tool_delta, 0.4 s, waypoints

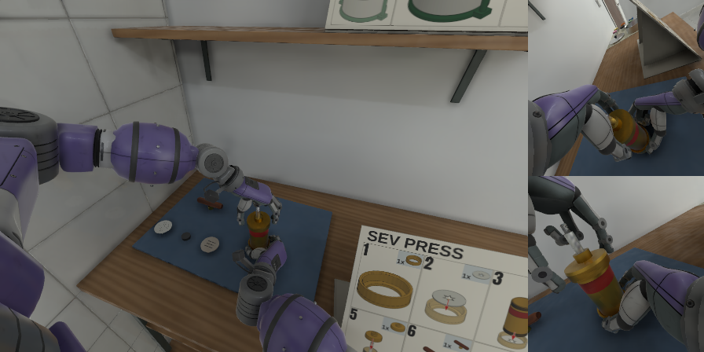R -12 547 400, -41 56 72, 87 0 49, 40, tips 16 10 124, 16 84 126, 7 45 62, -10 43 55. L -16 450 408, 0 100 1, -99 0 -16, 74, tips 15 -2 125, 24 -91 126, 7 -91 126, -10 -41 66. Base. Camera 574, 0 59 80, 100 0 0

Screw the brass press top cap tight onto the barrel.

R500500500500500500485t501529495i502473496m500499501r500500500 L502500500499500440499t500500500i500500500m500499500r500500499
